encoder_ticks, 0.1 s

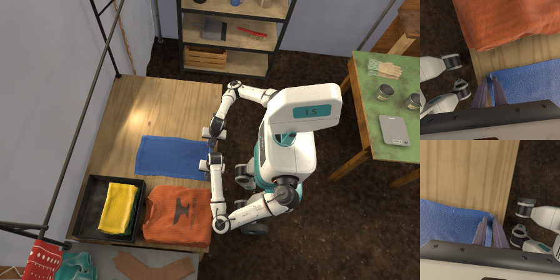R joints 50 38 -64 122 -121 104 164, 369 -143 814, 7 0 -100, -100 3 -7, 17. L joints 56 22 -71 113 -122 104 167, 372 51 815, 7 -1 -100, 99 -8 7, 16. Torso joints 337. Base. Camera 417 586 2304, -2 -46 -89, -100 -6 6
2620,2480,1319,3437,677,3228,3918,17,2685,2299,1236,3338,661,3235,3943,16,337,0,0,2048

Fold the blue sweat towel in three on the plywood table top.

2620,2480,1319,3432,675,3224,3913,14,2685,2298,1236,3325,664,3232,3935,13,337,0,0,2048
